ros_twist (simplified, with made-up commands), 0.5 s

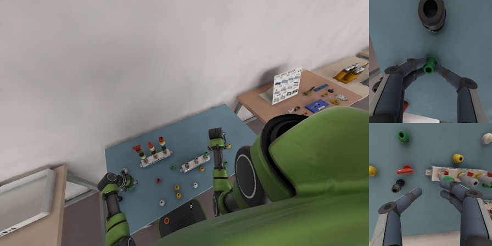R 373 -402 956, -1 13 -99, -19 97 13, 34, tips 0 -25 144, 12 26 146, -12 27 146. L 417 238 830, 0 13 -99, 1 -99 -13, 15, tips 0 16 143, 12 -16 145, -12 -16 146. Base. Camera 99 -32 1788, 55 -26 -79, -43 -90 0

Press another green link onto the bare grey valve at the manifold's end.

right_twist: {linear: {x: 0.007, y: -0.224, z: -0.092}, angular: {x: 0.00, y: 0.01, z: 0.00}}
right_gripper: {position: 0.045}
right_thumb: {thumb_x: 0.000, thumb_y: -0.002, thumb_z: 0.001}
right_index: {index_x: 0.000, index_y: 0.000, index_z: 0.000}
right_middle: {middle_x: 0.000, middle_y: 0.000, middle_z: 0.000}
left_twist: {linear: {x: -0.023, y: -0.102, z: 0.074}, angular: {x: 0.00, y: 0.00, z: -0.03}}
left_gripper: {position: 0.000}
left_thumb: {thumb_x: 0.000, thumb_y: -0.021, thumb_z: -0.016}
left_index: {index_x: 0.000, index_y: 0.019, index_z: -0.012}
left_middle: {middle_x: 0.000, middle_y: 0.021, middle_z: -0.013}
cmd_vel: {linear: {x: 0.000, y: 0.000}, angular: {z: 0.000}}
